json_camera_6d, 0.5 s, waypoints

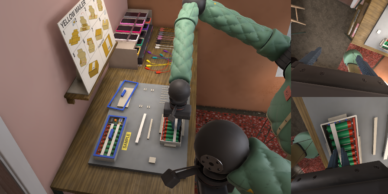R 135 130 1072, 2 75 66, -99 -10 14, 11. L 129 236 542, 2 74 67, 4 -67 74, 110. Camera 865, -2 -74 -67
{"right": {"position": [0.135, 0.130, 1.072], "rotation": [-0.170, 0.657, -0.734, -0.985, -0.100, 0.138], "gripper": 0.011}, "left": {"position": [0.129, 0.236, 0.542], "rotation": [-0.999, -0.013, 0.041, 0.039, -0.669, 0.743], "gripper": 0.110}}

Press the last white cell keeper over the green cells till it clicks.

{"right": {"position": [0.135, 0.129, 1.072], "rotation": [-0.169, 0.659, -0.733, -0.985, -0.098, 0.139], "gripper": 0.026}, "left": {"position": [0.129, 0.237, 0.542], "rotation": [-0.999, -0.013, 0.041, 0.040, -0.669, 0.742], "gripper": 0.110}}
